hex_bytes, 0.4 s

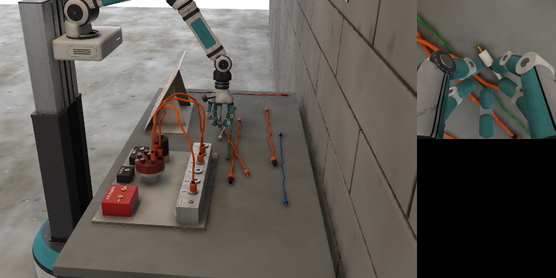R 54 768 1798, -3 99 -15, 17 15 97, 31, tips 0 -23 146, 23 -7 146, 14 18 147, -14 19 146, -23 -7 147. Base. Camera 832, 0 42 91, 100 0 0

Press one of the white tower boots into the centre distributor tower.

7F88009F180D81C887CEB800800800800800800800800800800800800800800800800800800
